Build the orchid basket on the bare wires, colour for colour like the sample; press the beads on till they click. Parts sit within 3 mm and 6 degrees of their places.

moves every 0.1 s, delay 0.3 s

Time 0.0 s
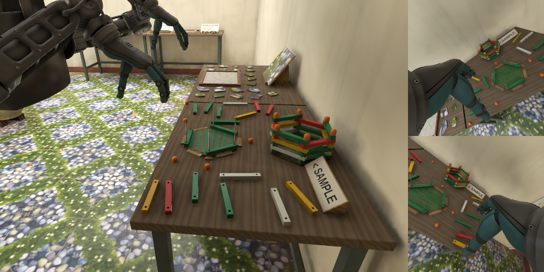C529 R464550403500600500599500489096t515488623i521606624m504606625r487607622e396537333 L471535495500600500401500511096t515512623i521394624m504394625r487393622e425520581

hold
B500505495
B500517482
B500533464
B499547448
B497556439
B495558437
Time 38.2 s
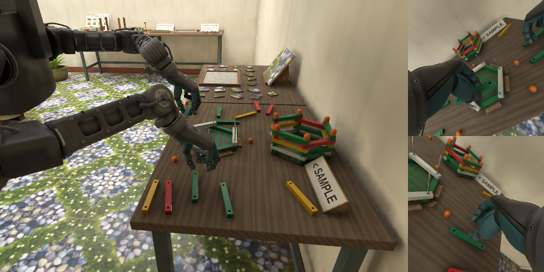C529 R499600397500600500600500501027t515526624i524568626m506568626r490540566e413549328 L488584459500600500401500510011t515467624i524441626m507440625r490457556e425538545

R494512501 L499502500499498500500
R489523501 L498505500497496500500
R488529501 L498507500498496500500
R493524501 L499506501
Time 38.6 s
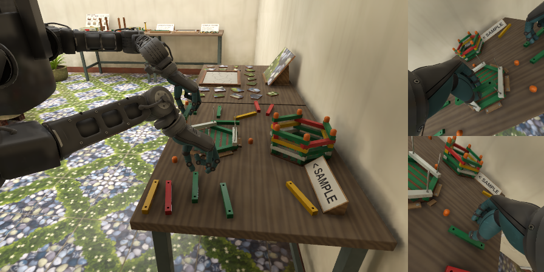C529 R499600396500600500600500501027t515526624i524568626m506568626r490540566e412549328 L488584459500600500401500510011t515467624i524441626m507440625r490457556e425538545

R497517500 L501507500
R500511500 L501510500
R500506500 L500519500e499507500
L500528500e499510499
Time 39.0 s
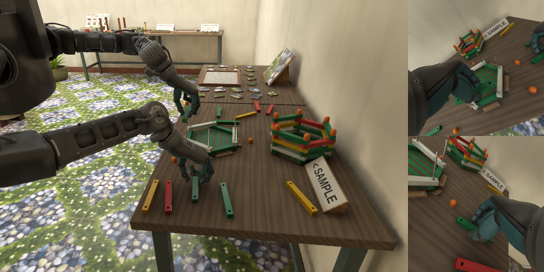C529 R495611397500600500600500501027t515526624i524568626m506568626r490540566e411551327 L487587459500600498400500506011t515467624i524441626m507440625r490457556e425539546

L500533500e498513500
L500532500e498515499
L500523500e499510498
L500514500
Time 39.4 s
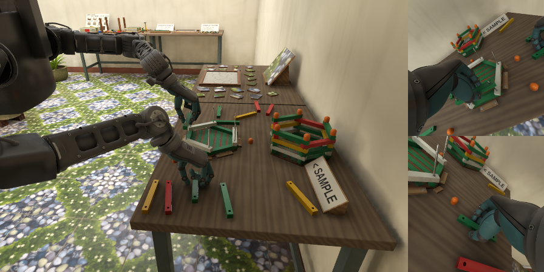C529 R495613397500600500600500501027t515526624i524568626m506568626r490540566e410552328 L488595459500600498400500506011t515467624i524441626m507440625r490457556e425542545

hold
hold
hold
Rt500505500i500494500m501494500 Lt502487496i498508497m499505498
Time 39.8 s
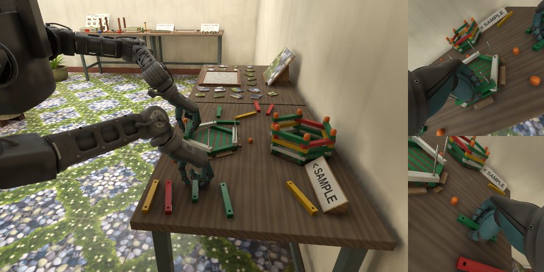C529 R495613397500600500600500501027t515526624i524568626m506568626r490540566e410552328 L488604459500600498400500506011t515467624i524441626m507440625r490457556e424546545

Lt501495499i499503499m500502499
Rt500505500i500494500m500494500 L500500500t500501500i500499500m500499500
Rt500505500i500493500m500494500 Lt500503500i500497500m500497500
Rt500504500i500494500m500494500 Lt500505500i500495500m500495500
Rt500502500i500493500m500494500 Lt500508499i500490499m500492500r500502504
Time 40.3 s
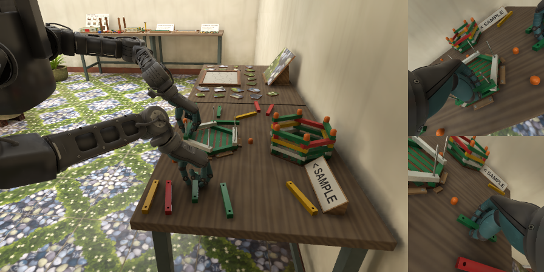C529 R495613397500600500600500501018t515530624i524563626m507563626r490540566e410552328 L488604459500600498400500506012t515467625i524441626m506440625r490457556e424546545

Rt500505498i499497498m500498498 Lt501505499i500493499m500495500r500503506
Rt501513496i498496498m499496497r500500498 Lt501502500i500496500r500502508
Rt502520493i498494497m499494496r500500497
Ri498492497 Lr500500504
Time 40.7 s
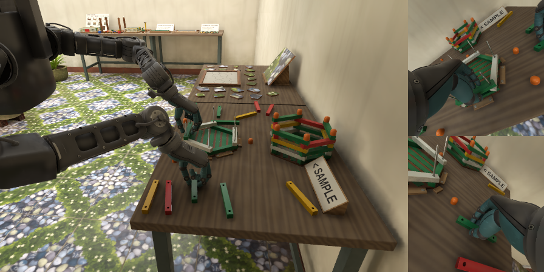C529 R495613397500600500600500501013t515530625i525558626m507558627r490540566e410552328 L488604459500600498400500506025t514473624i524434625m507433625r490459557e424546545

R500497500m500492496r500500497 L500497500
R501484502i498490497r500500497 L500484500r500500502
R502470507500499500500 L500468500
R507461519500494500500r500500497 L501454501
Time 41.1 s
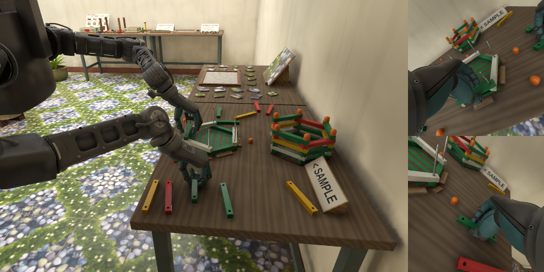C529 R495613397500600500600500501011t515533624i524559626m506559625r490540563e410552328 L488604459500600498400500506027t515474625i524432626m506432625r490460565e424546545

R510460530500490500500 L503450503e502476503
R512461539500488500500r500501497 L507459513e499479508
R512465542500487500500 L513473525e495486515
R513467544500486500500 L520489537500501501500e492494520
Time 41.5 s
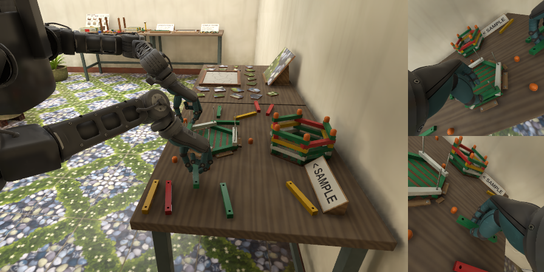C529 R496601401500600500600500506011t515533624i523558626m507559625r490540560e412550328 L488590459500600498400500506027t515474625i524432626m506432625r490460566e425542546

R513470545500486500500r500501499e530498527 L525500545e488499523
R514476548500485500500e530498531 L527505549500501500500
R515484550500484500500e529498535 L527505549
R516494552500483500500m499492497r500501499e527502538 L527508548501501500500
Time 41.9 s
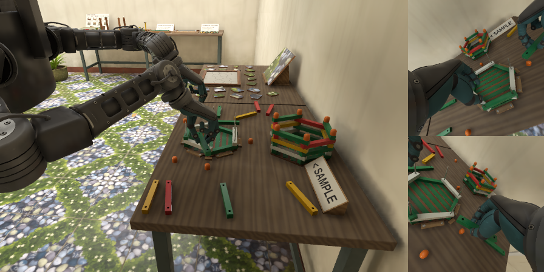C529 R501587418500600500597500524011t515533624i523558626m507559625r490541557e423550337 L494581470499600498400500507027t515474625i524432626m506432625r490460566e423536551

R516499553500483500500e525502540 L527511548
R516501554500483500500e523502542 L526517546
R516500554500483500500e521500544 L525521545500501499500
R516499553501483499500e519499546 L524524544
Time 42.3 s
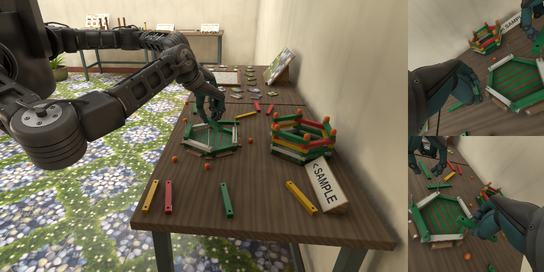C529 R507582439500600500589500545011t515533624i523558626m506559625r490543556e435549351 L505584490499600499400499508027t515474625i524432626m506432625r490460566e419537559

R516500552501483499500e516498547 L525524544
R515501551500483499500 L524523542501501500500
R514502548500485500500 L522521540
R511504537500488500500 L517517531
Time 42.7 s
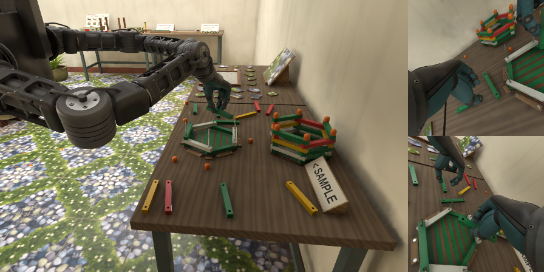C529 R514582460500600500576500565011t515533624i523558626m506559626r490543556e444550369 L515592508500600499400500509027t515474625i524432626m506432625r490460566e416540563

R507505525500492499500 L512513522
R503505511500496499500 L506507510
R501502503 L502503503
hold
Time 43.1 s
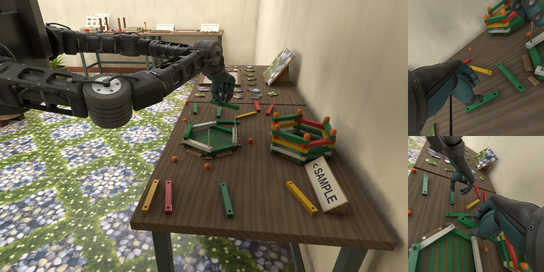C529 R519583478499600500561501579011t515533624i523558626m506559626r490543556e448548388 L523600523499600500401499510027t515474625i524432626m506432625r490460566e416544563

hold
hold
R499503500502500500500 L495511500
R498506500504501499500 L490523501
R498508500 L489528501500501500500
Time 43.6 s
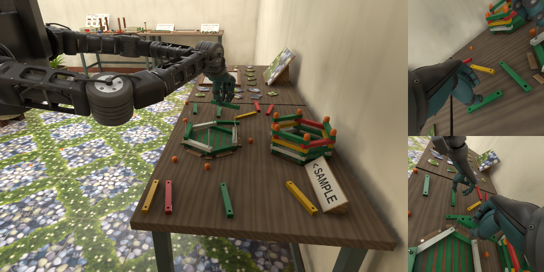C529 R519584480500600500560500580011t515533624i523558626m506559626r490543556e448548392 L524601524500600500401500510027t515474625i524432626m506432625r490460566e416545562

R498507500 L493523500
R501507500 L498516500
R501510500 L501511501
R500519500
